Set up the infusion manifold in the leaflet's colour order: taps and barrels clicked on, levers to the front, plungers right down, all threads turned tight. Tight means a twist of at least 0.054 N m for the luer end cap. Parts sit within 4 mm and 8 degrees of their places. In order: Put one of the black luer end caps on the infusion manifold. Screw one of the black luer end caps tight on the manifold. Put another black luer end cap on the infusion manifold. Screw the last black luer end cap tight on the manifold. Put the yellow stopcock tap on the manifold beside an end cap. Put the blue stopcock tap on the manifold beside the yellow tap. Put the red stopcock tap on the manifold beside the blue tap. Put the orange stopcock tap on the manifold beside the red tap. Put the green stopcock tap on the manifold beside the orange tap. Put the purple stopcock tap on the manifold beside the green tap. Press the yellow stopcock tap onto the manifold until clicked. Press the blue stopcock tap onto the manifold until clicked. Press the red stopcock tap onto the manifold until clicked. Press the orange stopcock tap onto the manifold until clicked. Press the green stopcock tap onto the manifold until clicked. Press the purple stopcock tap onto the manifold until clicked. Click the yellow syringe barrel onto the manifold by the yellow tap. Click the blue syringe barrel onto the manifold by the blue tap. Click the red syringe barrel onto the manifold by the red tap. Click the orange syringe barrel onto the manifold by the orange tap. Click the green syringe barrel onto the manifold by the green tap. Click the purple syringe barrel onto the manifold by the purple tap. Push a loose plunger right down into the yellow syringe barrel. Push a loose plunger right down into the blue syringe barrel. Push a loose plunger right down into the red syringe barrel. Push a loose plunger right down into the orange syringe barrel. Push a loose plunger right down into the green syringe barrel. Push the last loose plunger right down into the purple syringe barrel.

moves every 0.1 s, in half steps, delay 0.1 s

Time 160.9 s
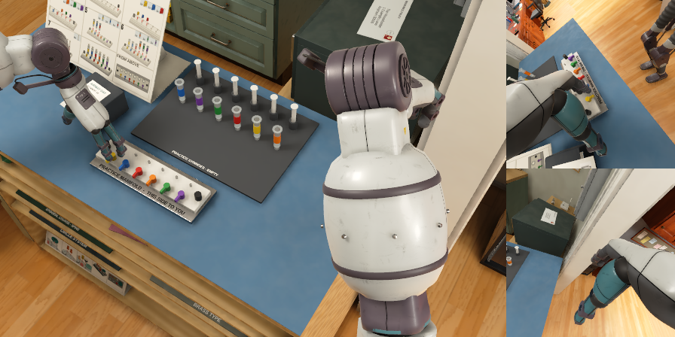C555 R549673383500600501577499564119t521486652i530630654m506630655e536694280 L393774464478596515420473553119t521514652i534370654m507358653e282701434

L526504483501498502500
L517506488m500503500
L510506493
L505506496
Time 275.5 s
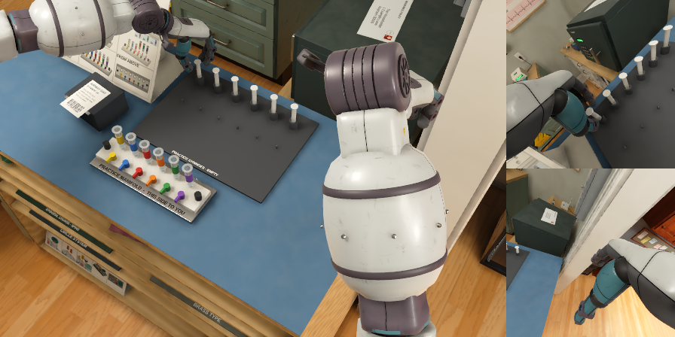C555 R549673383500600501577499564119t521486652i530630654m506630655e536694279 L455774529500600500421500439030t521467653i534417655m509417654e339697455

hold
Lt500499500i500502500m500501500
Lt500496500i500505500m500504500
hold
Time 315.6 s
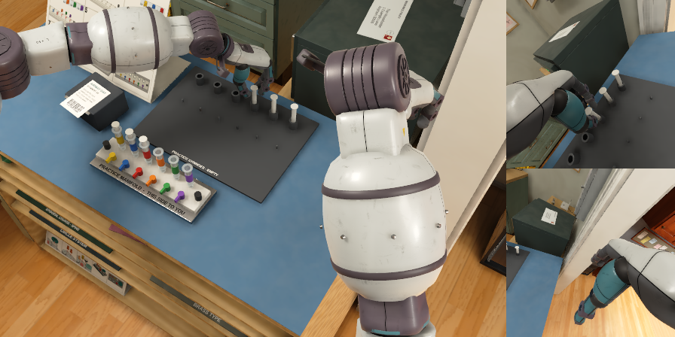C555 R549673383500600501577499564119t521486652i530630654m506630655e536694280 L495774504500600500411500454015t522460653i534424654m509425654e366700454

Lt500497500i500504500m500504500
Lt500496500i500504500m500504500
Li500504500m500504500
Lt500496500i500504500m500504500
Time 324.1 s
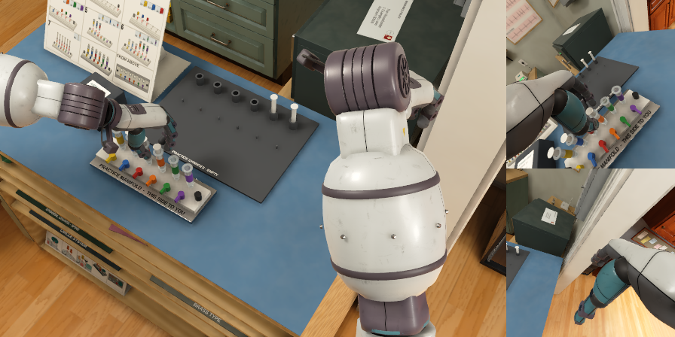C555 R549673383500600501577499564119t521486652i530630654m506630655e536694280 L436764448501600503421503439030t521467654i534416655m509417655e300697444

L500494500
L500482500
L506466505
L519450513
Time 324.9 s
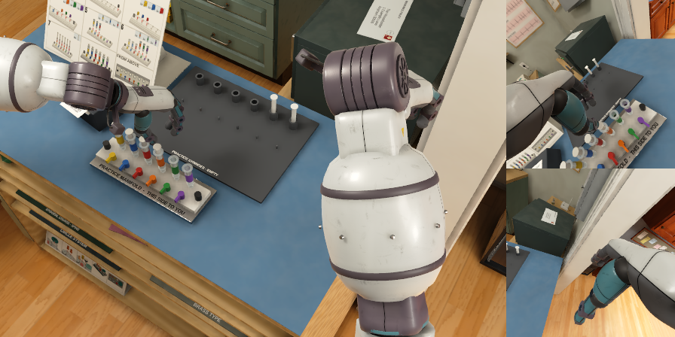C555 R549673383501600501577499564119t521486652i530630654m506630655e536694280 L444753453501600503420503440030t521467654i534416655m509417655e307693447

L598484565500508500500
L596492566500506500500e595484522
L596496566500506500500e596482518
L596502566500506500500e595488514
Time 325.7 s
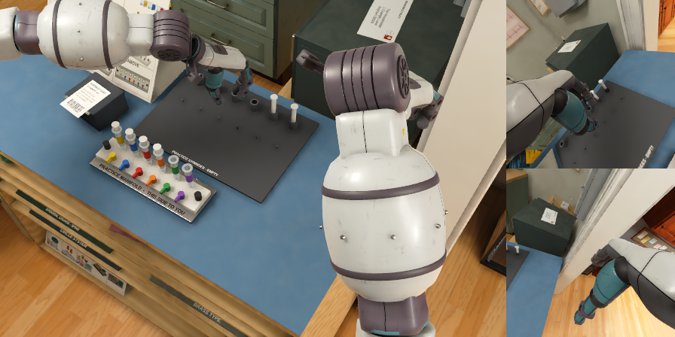C555 R549673383500600501577499564119t521486652i530630654m506630655e536695280 L483751479499600500414499449030t521467654i534416655m509417655e346688455

L588536560500506500500
L578542555500506500500
L559552540
L535550525
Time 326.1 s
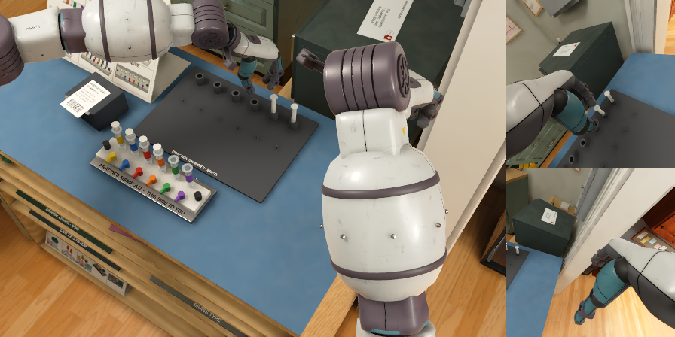C555 R549673383500600501577499564119t521486652i530630654m506630655e536694280 L501757492499600499412499453030t521467654i534416655m509417655e367692454

L514540512
L502528506
L498518501e500502500
L497512499
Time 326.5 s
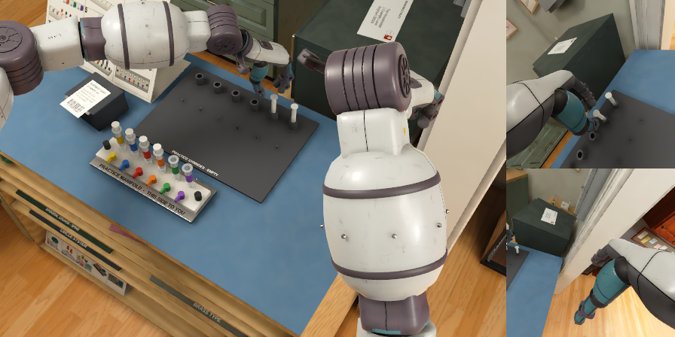C555 R549673383500600501577499564119t521486652i530630654m506630655e536694280 L506765495499600499412499453030t521467654i534416655m509417655e374696453

hold
hold
L500502500
hold
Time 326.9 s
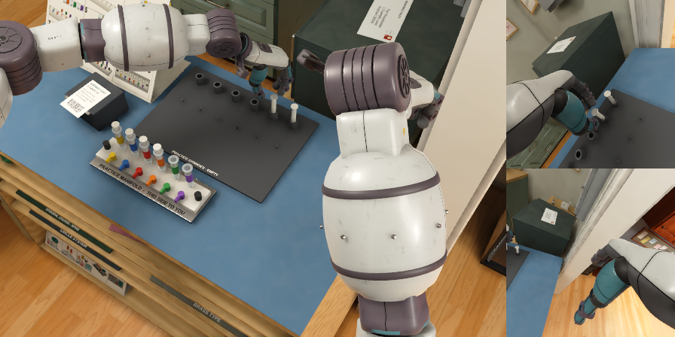C555 R549673383500600501577499564119t521486652i530630654m506630655e536694280 L506766495500600500412500453030t521467654i534416655m509417655e373696453

hold
L504506501
L509516501
L511528501500502500500
L509534501
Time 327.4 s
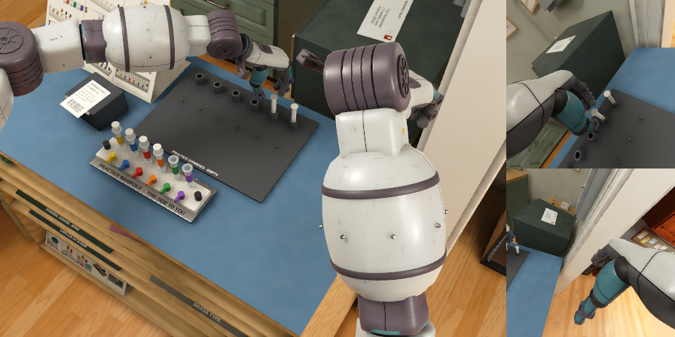C555 R549673383500600501577499564119t521486652i530630654m506630655e536694280 L506768495500600500412500453030t521467654i534416655m509417655e375697453

L504532501
L502524499
L500510500
hold
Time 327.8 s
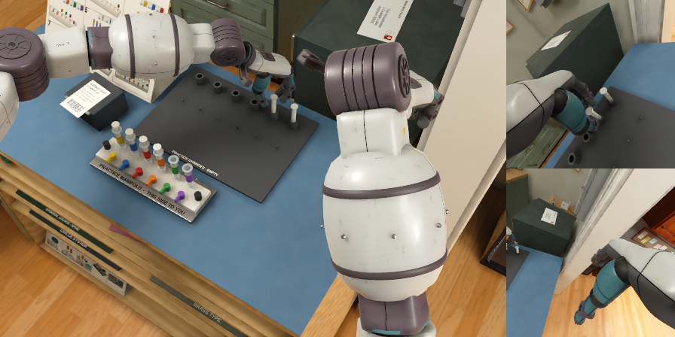C555 R549673383500600501577499564119t521486652i530630654m506630655e536694280 L507774495499600500411499454030t521467654i534416655m509417655e376700452

hold
Lt500494500i500504500m500504500
Lt500492500i500506500m500505500
Li500506500m500505500
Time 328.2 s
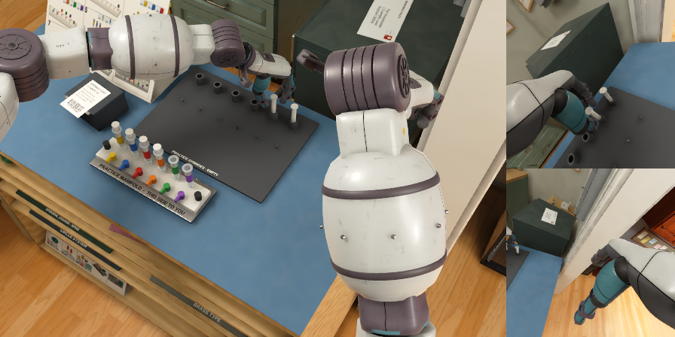C555 R549673383500600501577499564119t521486652i530630654m506630655e536694280 L507774495500600500411500454026t521465654i534418655m509418655e376700452

Lt500494500i500506500m500505500
Lt500494500i500506500m500505500
Lt500495500i500506500m500505500
Lt500494500i500506500m500505500
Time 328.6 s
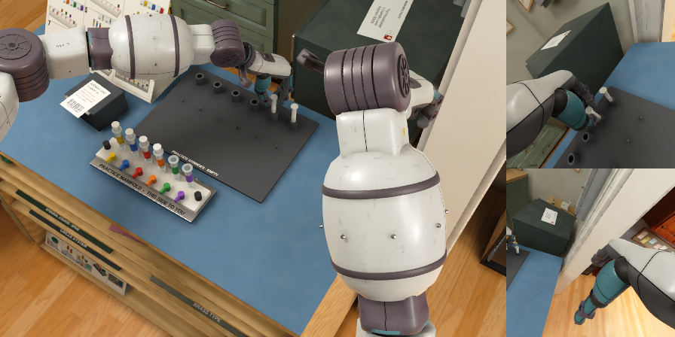C555 R549673383500600501577499564119t521486652i530630654m506630655e536694280 L507774495500600500411500454011t521456654i534426655m509425655e376700452

Lt500494500i500506500m500505500
Lt500494500i500507500m500505500
Lt500497499i499502499m500501499
Lt501494497i499503498m500502498
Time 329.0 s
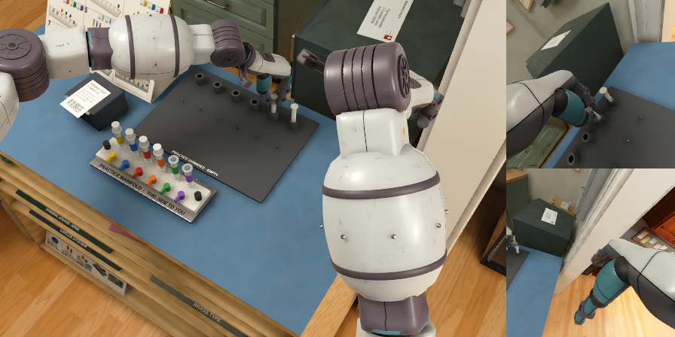C555 R549673383500600501577499564119t521486652i530630654m506630655e536694280 L507774495500600500411500454002t521453655i535431656m509429655e376700452

Lt501490496i498504498m500503498
Lt501490496i499505498m500504498
hold
hold
hold
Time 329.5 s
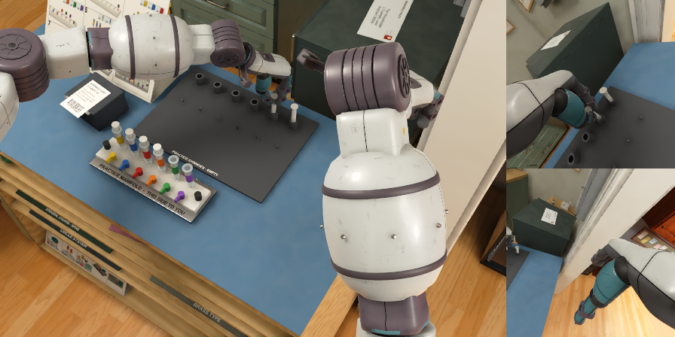C555 R549673383500600501577499564119t521486652i530630654m506630655e536694280 L507774495500600500411500454000t522451653i534432654m509429654e376700452

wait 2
L500494500
L499484498
L499464498e496480501
L499442498e494470500
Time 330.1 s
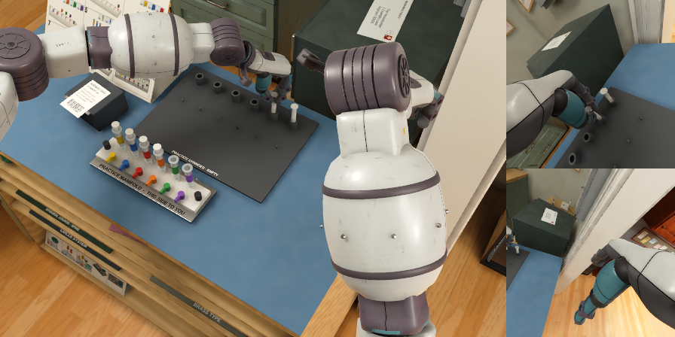C555 R549673383500600501577499564119t521486652i530630654m506630655e536694280 L507772495500600500411500454000t522451653i534432654m509429654e376700453

L491424492500498500500e482462502
L477414482e466460505
L457422465500496500500e444458507
L442430451e425460507
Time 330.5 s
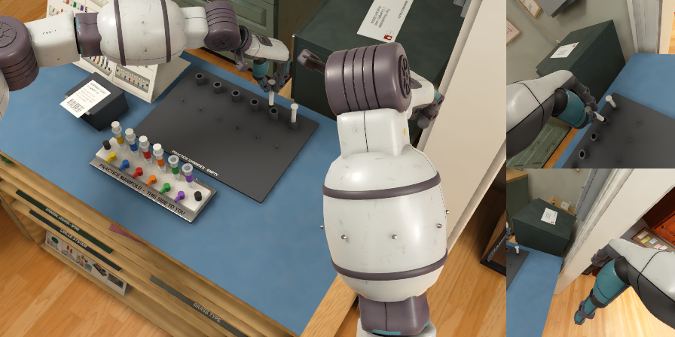C555 R549673383500600501577499564119t521486652i530630654m506630655e536694280 L505757493500600500412500453000t522450653i534432654m509429654e372693453

L429446441498494501500e414470506
L421458435498494501500e409476504
L417472432498494501500e410482501
L419476431498494501500
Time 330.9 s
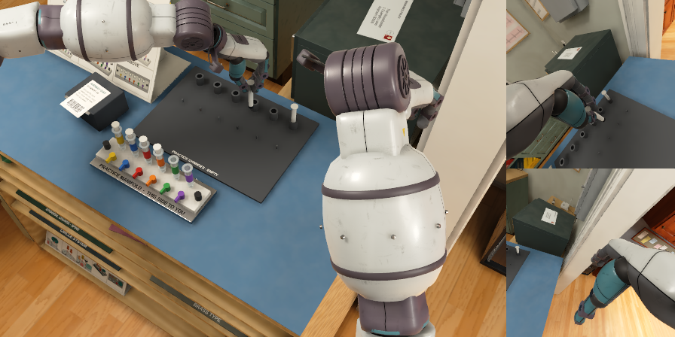C555 R549673383500600501577499564119t521486652i530630654m506630655e536695280 L490747481501600501414501449000t522450653i534432654m509429654e356687454

L419484429499494503500
L416488428499492503500
L414492429499492503500e417496491
L414496429496494501500e419500488
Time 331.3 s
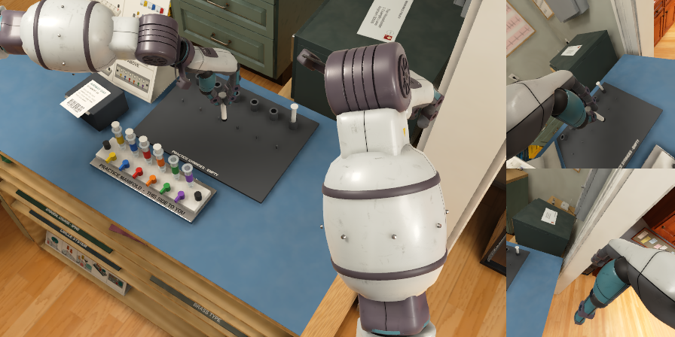C555 R549673383500600501577499564119t521486652i530630654m506630655e536694280 L474743466501600501417501445000t522450653i534432654m509429654e338685454

L416498428496494501500e424502486
L416504428499494503500
L422506432499494503500
L431510440499494503500
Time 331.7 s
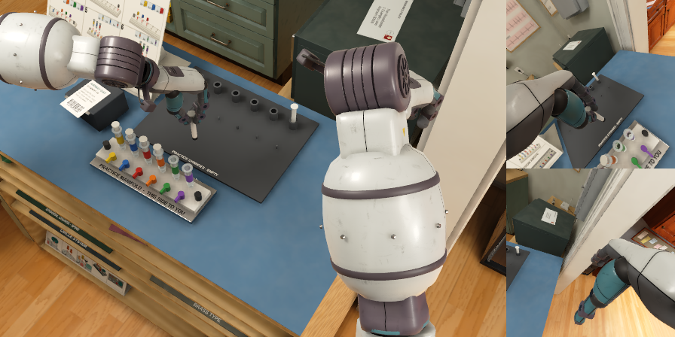C555 R549673383500600501577499564119t521486652i530630654m506630655e536694280 L457743452501600501419501441000t522450653i534432654m509429654e322686451

L446512454
L463516468499498503500
L480518483
L493518492
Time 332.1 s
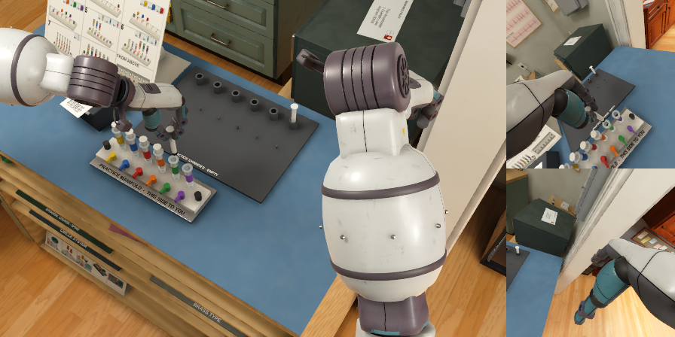C555 R549673383500600501577499564119t521486652i530630654m506630655e536694280 L447745443501600500421501439000t522450653i534432654m509429654e312689448

L500514500
L500510500
hold
hold
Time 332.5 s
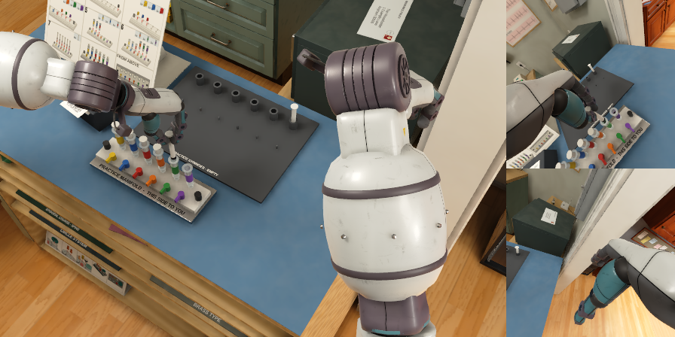C555 R549673383500600501577499564119t521486652i530630654m506630655e536694280 L446748443500600500421500439000t522450653i534432654m509429654e311690448

L500500500
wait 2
L500502500502498499500t500493498m500505498
L499502498504498501500
L499504496504500501500e504492501
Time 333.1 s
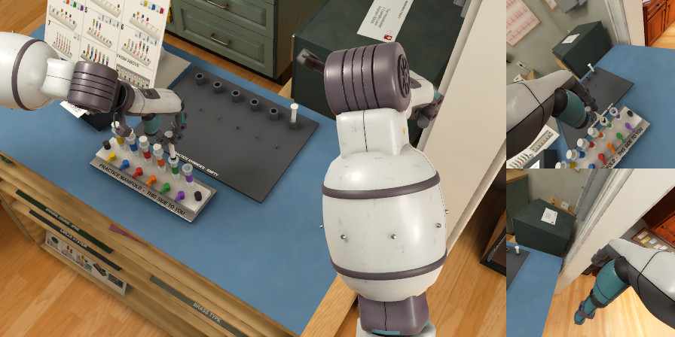C555 R549673383500600501577499564119t521486652i530630654m506630655e536694280 L446748443500600500421500439000t522450653i534432654m509429654e311690448

L499504498507500502500
L499504498509500501500
L501504497507500502500
L501508497504500501500
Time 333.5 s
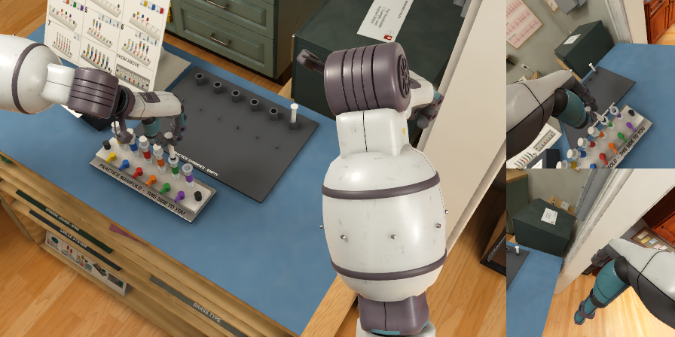C555 R549673383500600501577499564119t521486652i530630654m506630655e536695280 L446749443499600505421502439000t522451653i534432654m509429654e312689449

L499512498
L500514500502500499500
L500514500
hold
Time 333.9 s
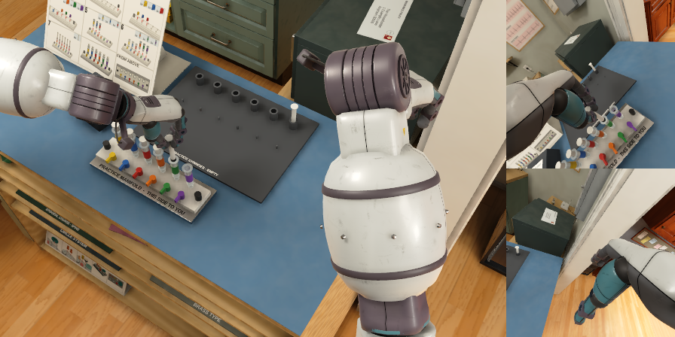C555 R549673383500600501577499564119t521486652i530630654m506630655e536695280 L446751442499600507421504439000t522451653i534432654m509429654e313690449

hold
hold
L498510501
L498522501
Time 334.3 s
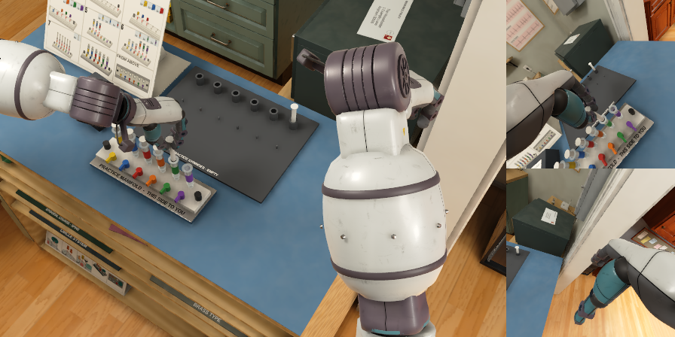C555 R549673383500600501577499564119t521486652i530630654m506630655e536695280 L446752442499600507421504439000t522451653i534432654m509429654e313690449

L497538499
L497546499
L497544499
L497534499
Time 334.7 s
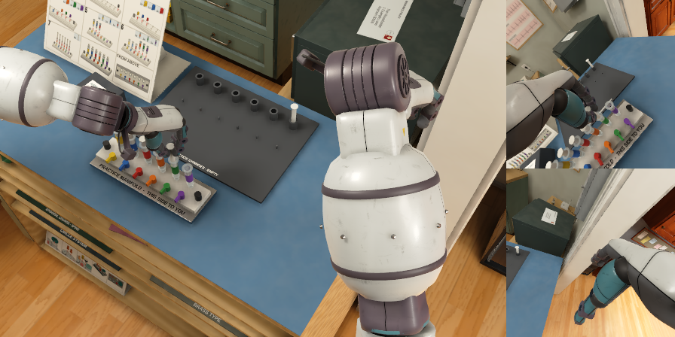C555 R549673383500600501577499564119t521486652i530630654m506630655e536695280 L446760442499600507421504439000t522451653i534432654m509429654e313693449

L499524498
L499516498
L500508500
hold
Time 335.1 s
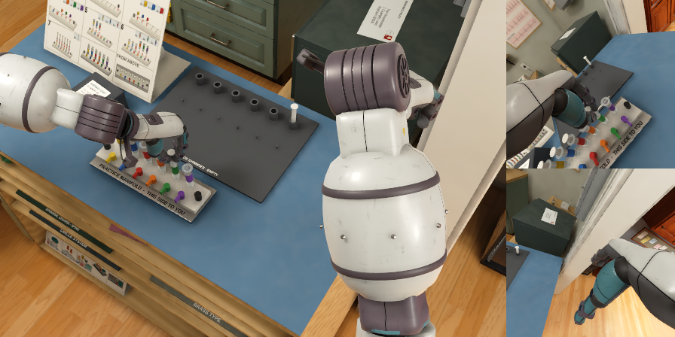C555 R549673383500600501577499564119t521486652i530630654m506630655e536695280 L446764442499600507421504439000t522451653i534432654m509429654e314695449

hold
L500500500
hold
Lt500496499i499502499m500502499
Lt501500500i500501500m500501500
Lt500501500i500499500m500499500
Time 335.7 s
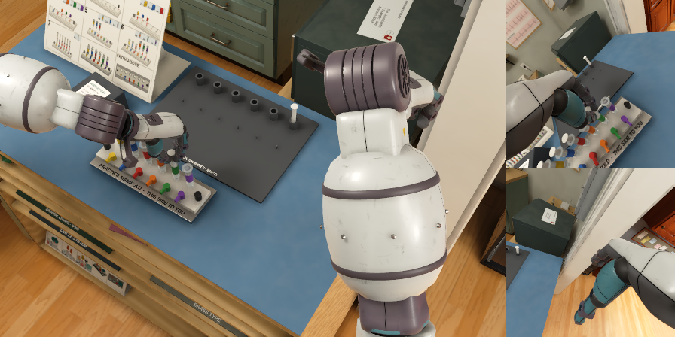C555 R549673383500600501577499564119t521486652i530630654m506630655e536695280 L446764442499600507421504439000t521451653i534432654m509429654e314695449

Li500499500
Lt500501500i500499500m500499500
Li500498500m500498500
Lt500505500i500494500m500494500
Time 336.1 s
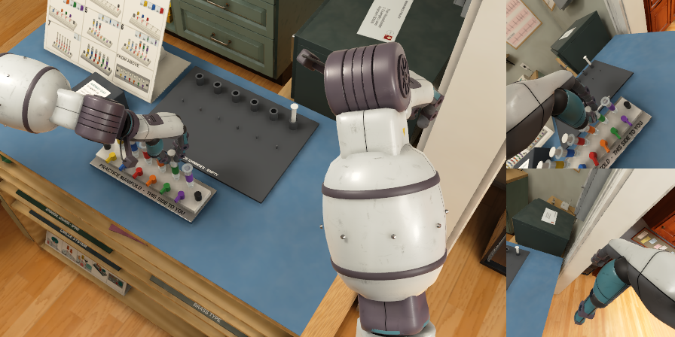C555 R549673383500600501577499564119t521486652i530630654m506630655e536695280 L446764442499600507421504439003t522453653i534431654m509428654e314695449

Lt500509500i500489500m500489500
Lt500512500i499486500m500487500
Lt500510500i500491500m500492500
Lm500498500
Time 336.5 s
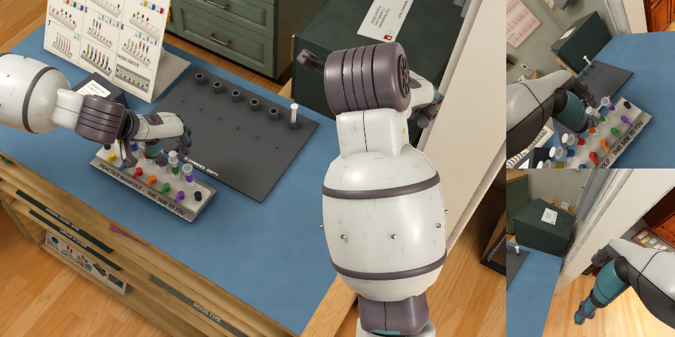C555 R549673383500600501577499564119t521486652i530630654m506630655e536695280 L446764442499600507421504439025t522462653i534419654m509416654e314695449

Lt500503500m500502500
hold
hold
L500494500
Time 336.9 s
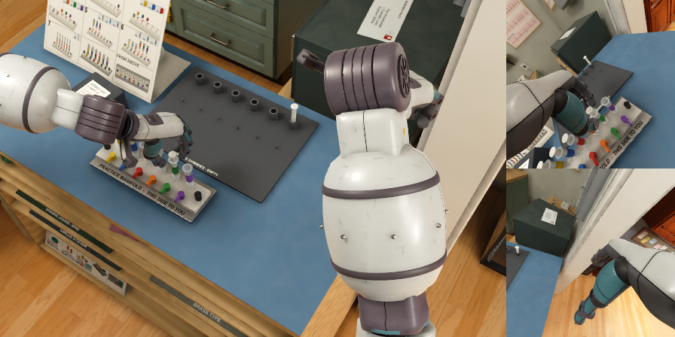C555 R549673383500600501577499564119t521486652i530630654m506630655e536695280 L446764442499600507421504439029t522466653i534417654m509417654e314695449

L500484500e497488499
L505470503
L513456508500502500500
L533454519
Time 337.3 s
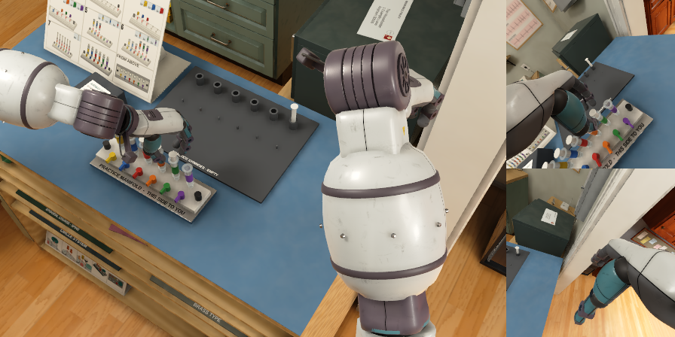C555 R549673383500600501577499564119t521486652i530630654m506630655e536694279 L446760442499600508421504439030t522467653i534417654m509417654e313693449

L558454536498504501500
L581464550498506501500e568472516
L589474556498506501500e574476516
L593482556497506499500e582478514
